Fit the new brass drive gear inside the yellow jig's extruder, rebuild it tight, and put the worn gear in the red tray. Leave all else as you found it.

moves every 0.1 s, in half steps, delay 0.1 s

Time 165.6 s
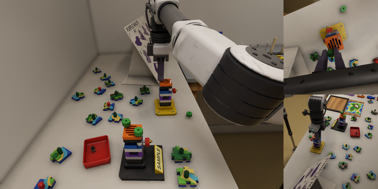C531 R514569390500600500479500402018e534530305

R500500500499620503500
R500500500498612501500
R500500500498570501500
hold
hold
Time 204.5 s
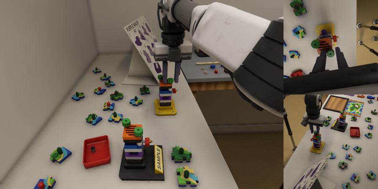C531 R521568382500600500599500515026e539521295

R500500500500380500500e500498500
R500500500500380500500e500500500
R500500500502382499500e500500500
R500500500502382499500e499502498
R500500500502380499500e498502501
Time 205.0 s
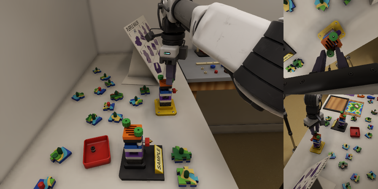C531 R521569382500600500530500596026e540520295

R500500500501380497500e503494501
R500500500501380497500e500500500
R500500500500380500500e504490501
R500500500500388500500e499502503
R500500500500430500500e494512502
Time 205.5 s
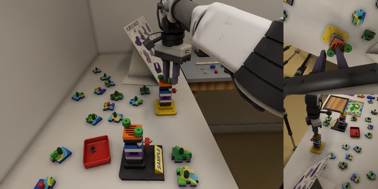C531 R521569382500600500427500568026e540519295

R500500500
R500500500500496500500
hold
hold
R500500500500506500474
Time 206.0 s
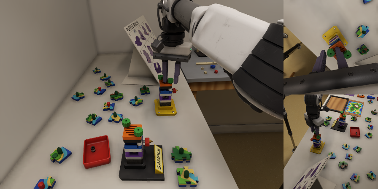C531 R521568382500600500409500542026e539521295

R500500500500518500500
R500500500500556500500
R500500500498594501500
R500500500498612501500e486538503
R500502500500618500500
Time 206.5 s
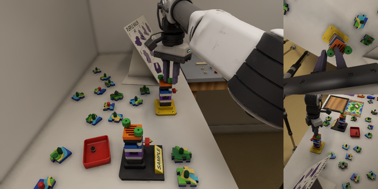C531 R521568382500600500433500574019e538524295

R500502500500618500500
R500502500500618500500e499502498
R500502500500618500500
R500502500499618503500e500500500
R500502500499618503500e502496499
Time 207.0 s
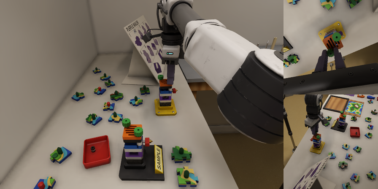C531 R521568382500600500536500593018e536529296

R500502500498618501500
R500502500498618501500e502496499
R500502500498618501500
R500502500499616503500e500498500
R500502500499618503500e502494499
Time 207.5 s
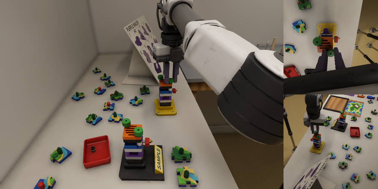C531 R521568382500600500599500510018e536530296

R501502502499618503500
R501502502498614501500e502494499
R503500501500592500500
R502500499500568500500
R502500499500558500500
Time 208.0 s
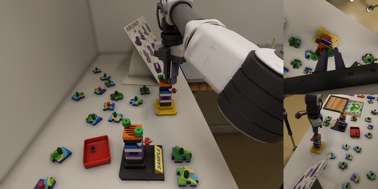C531 R521569382500600500561500421018e536529295

R502500499501556502500e498506501
R503500501501554502500e505484496
R502502499500554500500e507480496
R502502499500556500500
R502502499500554500500
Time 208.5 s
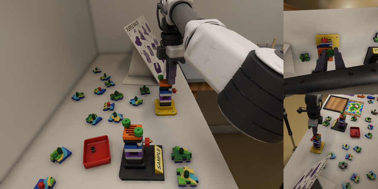C531 R521569382500600500513500401018e536528295

R502502499500540500500
R502502499500526500500
R502502499500520500500
R502502499500520500500
R502502499500520500500e501498497
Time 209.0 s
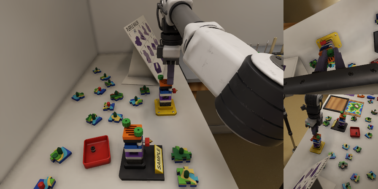C531 R521569382500600500480500402018e536530296

R502502499500518500500
R502500499500518500500e505486496
R502500499500520500500
R502502499500520500500e503492497
R502500499500520500500
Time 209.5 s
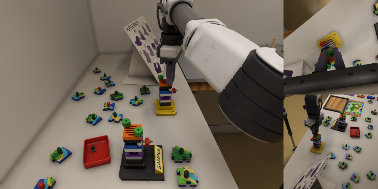C531 R521569382500600500463500407018e536528295

R500500500500494500500e498504501
hold
hold
hold
hold
R500500500500498500532
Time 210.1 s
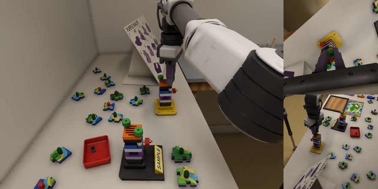C531 R521569382500600500462500408018e536528295

hold
hold
hold
hold
hold
R500494500
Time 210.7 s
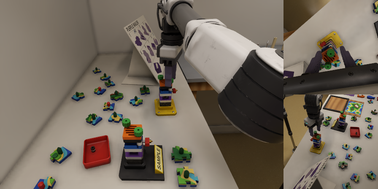C531 R521569382500600500462500407050e536528295

R500480500
R500464500
R502450499
R509438497
R520432491
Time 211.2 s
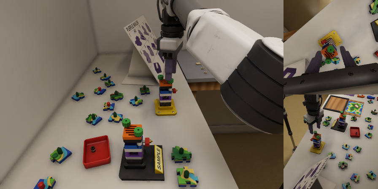C531 R521561382500600500463500407050e537525296

R529436486499500498500
R528448484
R522464489
R511484494
R504496499
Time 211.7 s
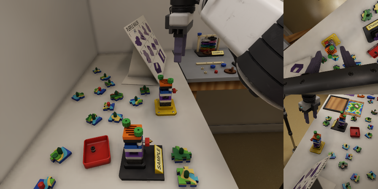C531 R527546379500600500462500407050e540518295

hold
hold
hold
hold
hold
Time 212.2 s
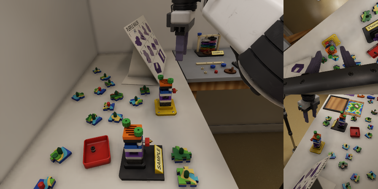C531 R528546379500600500462500407050e541517295

hold
hold
hold
hold
hold
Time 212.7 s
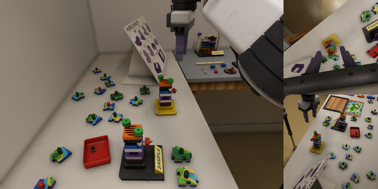C531 R528546379500600500462500407050e541517295

done
